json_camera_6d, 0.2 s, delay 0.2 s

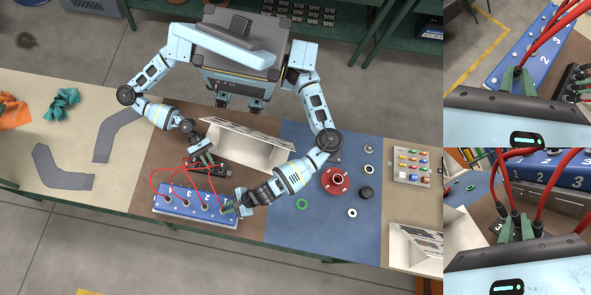R -52 83 1400, 49 87 7, -85 49 -19, 17. L 14 254 1251, -68 41 61, -23 -91 35, 17. Base. Camera 1410, -1 -36 -93
{"right": {"position": [-0.052, 0.083, 1.400], "rotation": [0.202, -0.038, -0.979, -0.847, 0.494, -0.194], "gripper": 0.017}, "left": {"position": [0.014, 0.254, 1.251], "rotation": [-0.693, -0.106, -0.713, -0.225, -0.908, 0.354], "gripper": 0.017}, "base": [0.000, 0.000, 0.000]}

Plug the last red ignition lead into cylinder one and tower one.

{"right": {"position": [-0.051, 0.083, 1.400], "rotation": [0.203, -0.037, -0.978, -0.847, 0.495, -0.195], "gripper": 0.000}, "left": {"position": [0.014, 0.253, 1.250], "rotation": [-0.698, -0.106, -0.708, -0.223, -0.907, 0.356], "gripper": 0.000}, "base": [0.000, 0.000, 0.000]}
